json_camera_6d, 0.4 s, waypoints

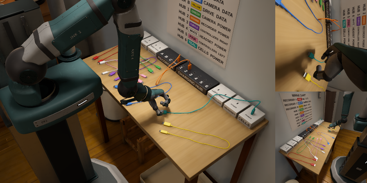R 122 81 1159, 54 78 32, 51 -61 61, 15, tips 17 26 107, 17 68 108, 6 43 74. Base. Camera 897, -5 -73 -68
{"arm": {"position": [0.122, 0.081, 1.159], "rotation": [-0.671, 0.167, 0.722, 0.508, -0.606, 0.612], "gripper": 0.015, "thumb": [0.017, 0.026, 0.107], "index": [0.017, 0.068, 0.108], "middle": [0.006, 0.043, 0.074]}, "base": [0.000, 0.000, 0.000]}

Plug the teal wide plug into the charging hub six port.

{"arm": {"position": [0.129, 0.099, 1.202], "rotation": [-0.666, 0.243, 0.706, 0.446, -0.628, 0.637], "gripper": 0.015, "thumb": [0.017, 0.026, 0.107], "index": [0.017, 0.068, 0.108], "middle": [0.006, 0.043, 0.074]}, "base": [0.000, 0.000, 0.000]}
